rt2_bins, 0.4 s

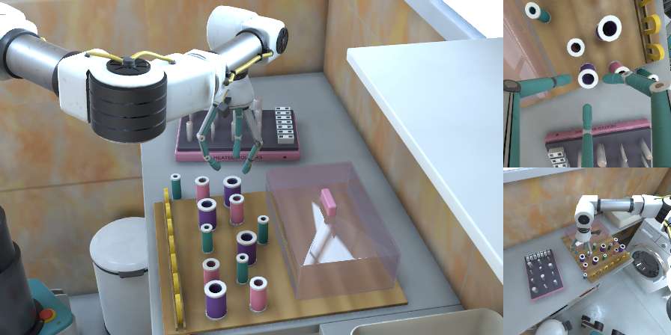R 402 -449 938, -1 0 -100, -8 100 0, 52, tips 0 -32 200, 28 17 199, -28 17 199. Base. Camera -328 -1226 1678, 58 57 -58, 71 -71 0

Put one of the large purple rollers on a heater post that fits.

0 128 127 126 127 127 128 179 128 128 128 128 128 128 128 128 128 128 128 128
